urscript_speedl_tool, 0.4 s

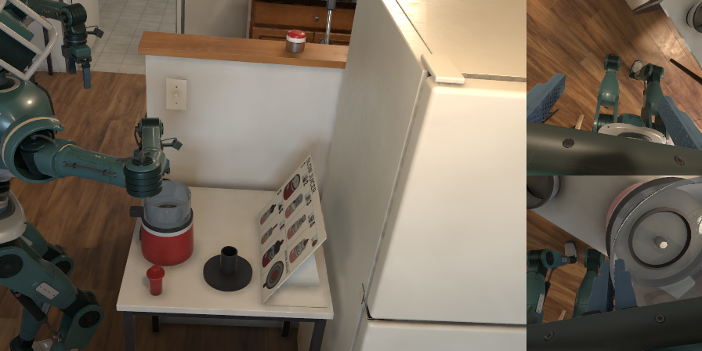R -245 1061 1449, 1 100 0, 75 -1 -66, 4. L -521 859 1752, 0 100 0, 59 0 -80, 110. Base. Camera 1260, 5 56 83, 100 -9 0

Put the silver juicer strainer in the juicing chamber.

speedl(in_tool([0.000, 0.000, 0.000, 0.00, 0.00, 0.00]), a=5) # right
rq_move(199) # right
speedl(in_tool([0.000, 0.000, 0.000, 0.00, 0.00, 0.00]), a=5) # left
rq_move(0) # left
set_base([0.000, 0.000, 0.000])
